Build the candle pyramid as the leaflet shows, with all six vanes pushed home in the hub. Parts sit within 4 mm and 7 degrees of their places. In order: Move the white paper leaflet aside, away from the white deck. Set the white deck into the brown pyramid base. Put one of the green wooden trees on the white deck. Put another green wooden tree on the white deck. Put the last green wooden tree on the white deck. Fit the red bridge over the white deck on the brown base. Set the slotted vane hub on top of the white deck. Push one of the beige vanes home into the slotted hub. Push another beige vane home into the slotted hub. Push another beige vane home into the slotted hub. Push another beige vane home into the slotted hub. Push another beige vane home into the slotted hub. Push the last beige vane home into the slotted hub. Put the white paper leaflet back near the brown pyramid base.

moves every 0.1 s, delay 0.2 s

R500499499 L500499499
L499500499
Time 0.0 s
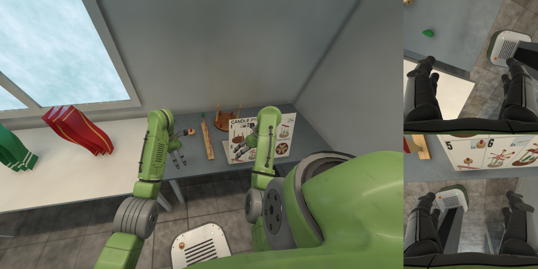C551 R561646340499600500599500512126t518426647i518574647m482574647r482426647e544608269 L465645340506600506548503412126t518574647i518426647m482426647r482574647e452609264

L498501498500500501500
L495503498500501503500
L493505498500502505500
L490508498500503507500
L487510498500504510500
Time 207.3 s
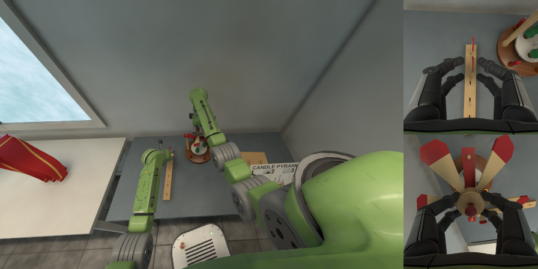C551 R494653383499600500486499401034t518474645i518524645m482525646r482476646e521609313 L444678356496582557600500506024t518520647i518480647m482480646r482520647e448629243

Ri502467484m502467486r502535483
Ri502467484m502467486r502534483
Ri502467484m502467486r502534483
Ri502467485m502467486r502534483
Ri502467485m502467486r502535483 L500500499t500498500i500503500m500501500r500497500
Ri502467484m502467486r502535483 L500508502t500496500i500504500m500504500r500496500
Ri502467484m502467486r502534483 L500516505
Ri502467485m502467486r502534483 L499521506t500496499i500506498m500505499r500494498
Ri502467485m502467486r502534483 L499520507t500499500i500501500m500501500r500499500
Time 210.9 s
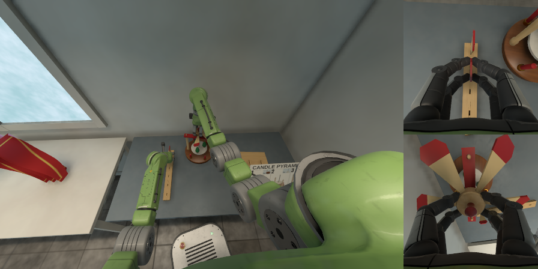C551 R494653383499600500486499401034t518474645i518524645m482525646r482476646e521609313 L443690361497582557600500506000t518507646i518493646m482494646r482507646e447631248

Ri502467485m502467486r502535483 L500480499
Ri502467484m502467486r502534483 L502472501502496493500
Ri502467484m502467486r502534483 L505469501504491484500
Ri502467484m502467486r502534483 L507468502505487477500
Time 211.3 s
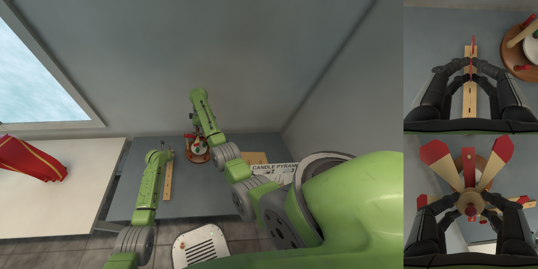C551 R494653383499600500486499401034t518474645i518524645m482525646r482476646e521609313 L444685361497582558600499507000t518507646i518493646m482494646r482507646e447630247

Ri502467485m502467486r502534483 L508472502505485472500
Ri502467485m502467486r502535483 L508475504505485470500e496500497
Ri502467484m502467486r502535483 L509478504504485469500e496501498
Ri502467484m502467486r502534483 L509480504502486468500e496500499
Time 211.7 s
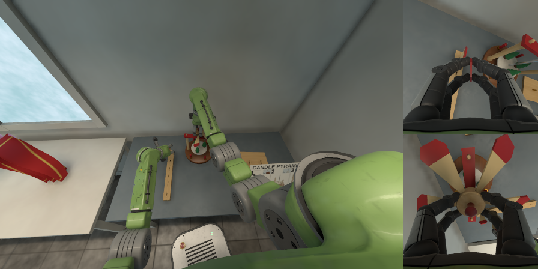C551 R494653383499600500486499401034t518474645i518524645m482525646r482476646e521609313 L447673362513576564590465524000t518507646i518493646m482494646r482507646e446629245

Ri502467485m502467486r502534483 L509481503501486467500e496499499
Ri502467485m502467486r502534483 L510482503500487467500e497500500
Ri502467484m502467486r502534483 L511483504499488467500
Ri502467484m502467486r502534483 L513483505498490467500
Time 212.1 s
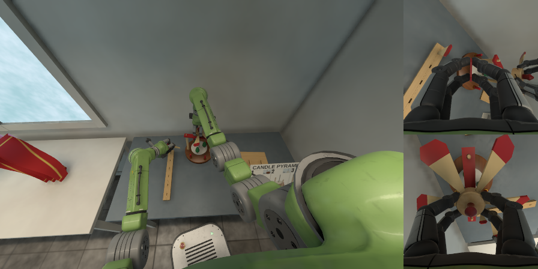C551 R494653383499600500486499401034t518474645i518524645m482525646r482476646e521609313 L451664364531563571558428539000t518507646i518493646m482494646r482507646e445629244

Ri502467484m502467486r502534483 L515483506498491467500
Ri502467485m502467486r502534483 L520484508497492468500
Ri502467485m502467486r502534483 L524487509496493471500
Ri502467484m502467486r502534483 L524491509497496480500
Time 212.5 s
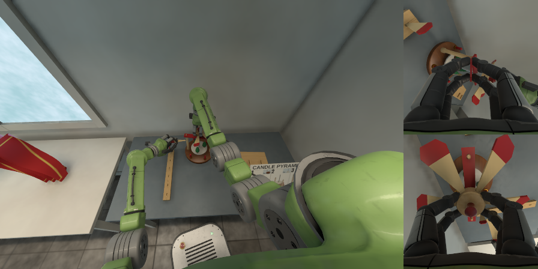C551 R494653383499600500486499401034t518474645i518524645m482525646r482476646e521609313 L459656368548545575507412548000t518507646i518493646m482494646r482507646e444628245

Ri502467484m502467486r502534483 L520495507499498490500
Ri502467484m502467486r502534483 L514499504500499496500
Ri502467485m502467486r502534483 L508499502
Ri502467485m502467486r502534483
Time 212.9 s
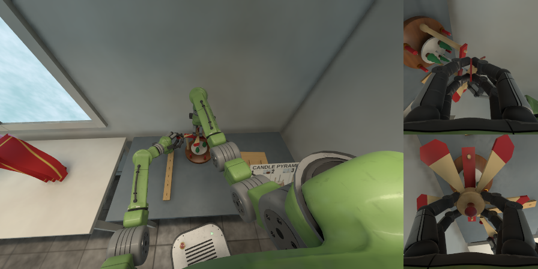C551 R494653383499600500486499401034t518474645i518524645m482525646r482476646e521609313 L467653371553537576488414550000t518507646i518493646m482494646r482507646e445628246

Ri502467484m502467486r502534483 L501499499
Ri502467484m502467486r502534483
Ri502467484m502467486r502534483
Ri502467485m502467486r502534483
Ri502467485m502467486r502534483
Ri502467484m502467486r502534483
Ri502467484m502467486r502534483
Ri502467484m502467486r502534483
Ri502467485m502467486r502534483 L502500500
Ri502467485m502467486r502534483 L504500500
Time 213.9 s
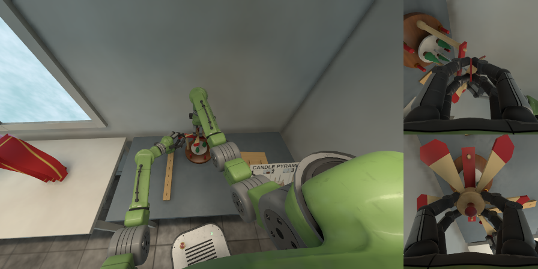C551 R494653383499600500486499401034t518474645i518524645m482525646r482476646e521609313 L468653372553537576488414550000t518507646i518493646m482494646r482507646e445628247

Ri502467484m502467486r502534483 L505500501
Ri502467484m502467486r502534483 L505500501
Ri502467484m502467486r502534483 L505500500
Ri502467485m502467486r502534483 L504500499
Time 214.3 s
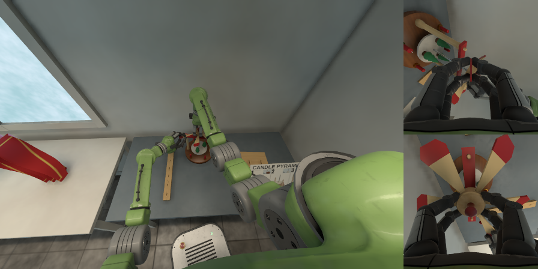C551 R494653383499600500486499401034t518474645i518524645m482525646r482476646e521609313 L469654373553537576488414550000t518507646i518493646m482494646r482507646e445628247

Ri502467485m502467486r502534483 L503500500
Ri502467484m502467486r502534483 L503499500
Ri502467484m502467486r502534483 L504499500
Ri502467484m502467486r502534483 L504500501
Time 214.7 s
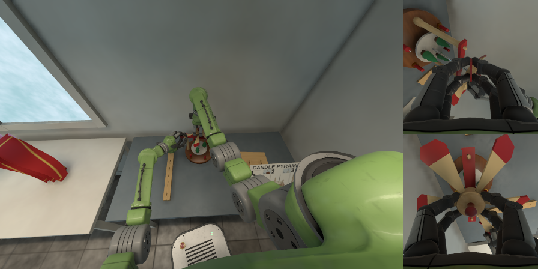C551 R494653383499600500486499401034t518474645i518524645m482525646r482476646e521609313 L471654373553537576488414550000t518507646i518493646m482494646r482507646e446628248

Ri502467485m502467486r502534483 L505500501
Ri502467485m502467486r502535483 L505500501
Ri502467484m502467486r502535483 L505500501
Ri502467484m502467486r502534483 L505500501
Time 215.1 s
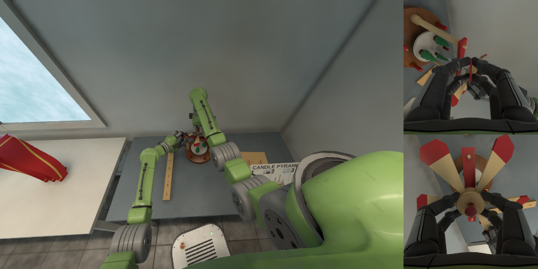C551 R494653383499600500486499401034t518474645i518524645m482525646r482476646e521609313 L473654374553537576488414550000t518507646i518493646m482494646r482507646e446628249

Ri502467485m502467486r502534483
R500499498i502467485m502467486r502535483 L502499499
Ri502467485m502467486r502535483
Ri502467484m502467486r502535483
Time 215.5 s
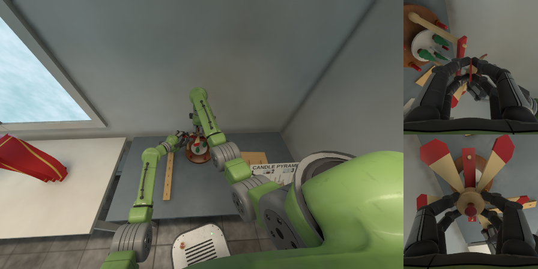C551 R494653383499600500486500401034t518474646i518524645m482525646r482476646e521609313 L474654374553537576488414550000t518507646i518493646m482494646r482507646e446628249

Ri502467484m502467486r502535483 Lt500490495i500516492m500516492r500484492
Ri502467485m502467486r502535483 Lt500496498i500506497m500506497r500494497
Ri502467485m502467486r502535483 Lt500501500i500499500m500499500r500501500
Ri502467485m502467486r502535483 Lt500501500m500499500r500501500
Ri502467485m502467486r502535483 Lt500502500i500498500m500498500r500501500
Ri502467484m502467486r502534483 Lt500502500i500498500m500498500r500502500
Ri502467484m502467486r502534483 Lt500505500i500494500m500494500r500505500
Ri502467485m502467486r502534483 Lt500505500i500494500m500494500r500506500
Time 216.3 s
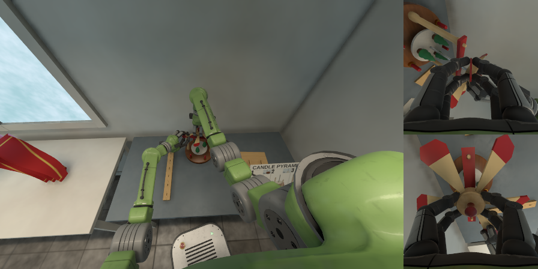C551 R494653383499600500486499401034t518474645i518524645m482525646r482476646e521609313 L474654374553537576488414550002t518509646i518491646m482491646r482509646e446628249

Ri502467485m502467486r502534483
Ri502467485m502467486r502534483 Lt500502500m500497500
Ri502467484m502467486r502534483
Ri502467484m502467486r502534483
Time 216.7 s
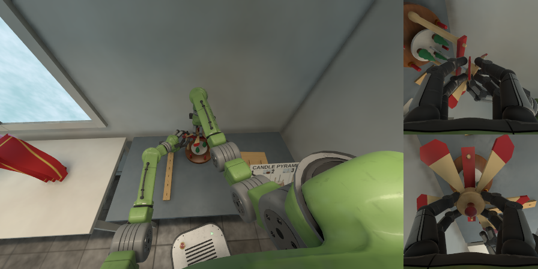C551 R494653383499600500486499401034t518474645i518524645m482525646r482476646e521609312 L474654374553537576488414550013t518514646i518485646m482485646r482515646e446628249

Ri502467484m502467486r502534483
Ri502467485m502467486r502534483
Ri502467485m502467486r502534483
Ri502467485m502467486r502534483 L499499499
Ri502467484m502467486r502534483 L492498496t500501500
Ri502467484m502467486r502534483 L483498492t500503500i500497500m500497500r500503500
Ri502467485m502467486r502534484 L476498489501501504500t500505500i500495500m500495500r500505500
Ri502467485m502467486r501534484 L473499488502502509500
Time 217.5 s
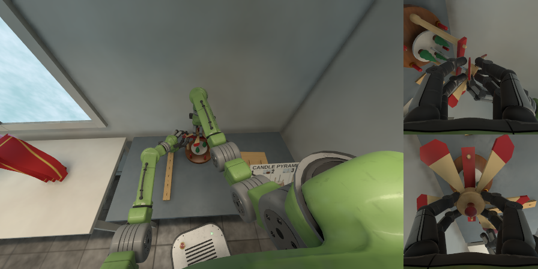C551 R494653383499600500486499401034t518474645i518524645m482525646r482476646e521609312 L471654373553537576488414550015t518516646i518485646m482484646r482516646e446628248

Ri501467485m502467486r501534483 L473502490503504519500
R500499499500498500500i501467485m502467486r501534483 L475505492504507528500
R501499499500490500500i501467484m502467486r501534483 L479508494503509534500
R501499499500479500500i501467484m502467486r501534483 L483508496503510535500
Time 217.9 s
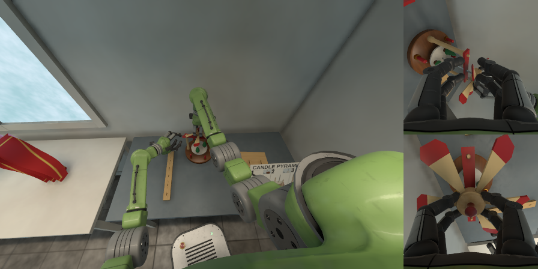C551 R494653383499600500486499401034t518474645i518524645m482525646r482476646e521609313 L461655370549544575507412547024t518520646i518480646m482480646r482520646e445628246

R501499499500472500500i501467485m502467486r501534484 L486509498502511535500
R500499499501469500500i501467485m502467486r501534484 L487509498501512534500
R500499499501469500500i501467485m501467486r501534483 L488509498500513533500
R500499498500468500500i501467485m501467486r501534483 L488510498499514533500
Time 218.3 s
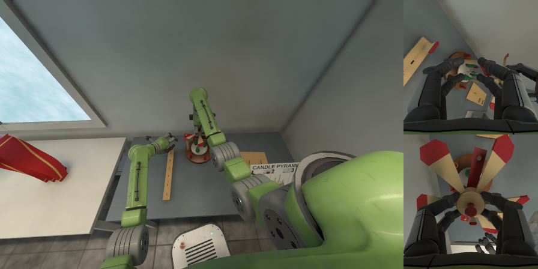C551 R494653383499600499523499403034t518474645i518524645m482525646r482476646e521609313 L453660368531564570560429538024t518520646i518480646m482480646r482520646e445626247

R501499498500469500500i501467484m501467486r501534483 L488512499498515533500
R501499499500469500500i501467485m501467486r501534484 L488515501496516533500
R501499499500472500500i501467485m501467486r501534484 L489520502495516531500
R500499499500477500500i501467485m501467486r501534484 L489524504495515528500
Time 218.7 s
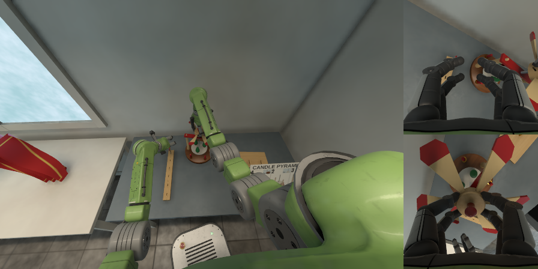C551 R494653383499600499559500419034t518474645i518524645m482525646r482476646e521610313 L448665368514575565589462524024t518520646i518480646m482480646r482520646e446626250

R500499499500487500500i501467485m501467486r501534483 L492524505496511521500
R500499498500495500500i501467485m501467486r501534483 L496520505497506512500
R501499498i501467485m501467486r501534484 L498513502499503505500
Ri501467485m501467486r501534484 L499507500500501502500
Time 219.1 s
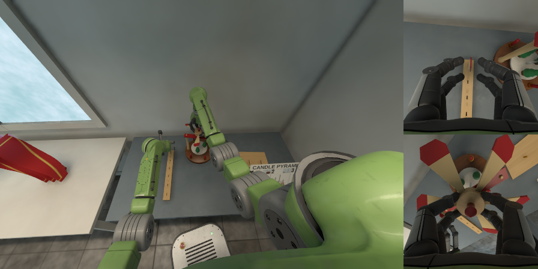C551 R494653383499600498579500438034t518474645i518524645m482525646r482476646e520611314 L443675370498581558600497507024t518520646i518480646m482480646r482520646e447626255

Ri501467485m501467486r501534484 L500503499
Ri501467485m501467486r501534484
Rt500524491i501467485m501467486r501534484 L500499499
Ri501467485m501467486r501534484
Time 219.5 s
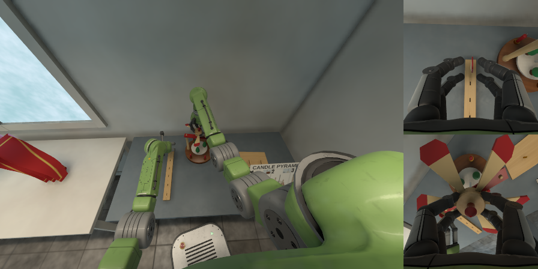C551 R495653383499600498579500438034t518474645i518524645m482525646r482476646e521611314 L443678370496582557600501505024t518520646i518480646m482480646r482520646e447626257

Ri501467485m501467486r501534484
Ri501467485m501467486r501534483
Ri501467485m501467487r501534484
Ri501467485m501467487r501534484
Ri501468485m501467486r501534484 L500500499t500499500i500502500m500502500r500499500
Ri501468486m501467487r501534484 L500508502
Ri501468486m502468487r501534484 L500516505t500495499i500508498m500508498r500492498
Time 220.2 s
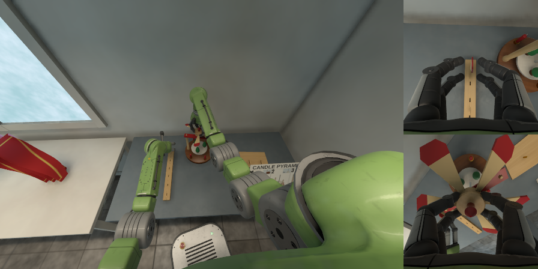C551 R494653383499600498579500438034t519474645i518524645m482525646r482476646e521611314 L443678371497582558600500506024t518520646i518480646m482480646r482520646e447626257

Ri502468486m502468487r501534484 L500520506t500497500i500503500m500503500r500497500
Rt499523491i502468486m502468487r502534484 L499521506t500497499i500506498m500506498r500495498
Ri502468486m502468487r502534484 L499517505t500501501i500499501m500499501r500501501
Ri502468485m502467486r502534484 L500512503t500498499i500504499m500504499r500496499
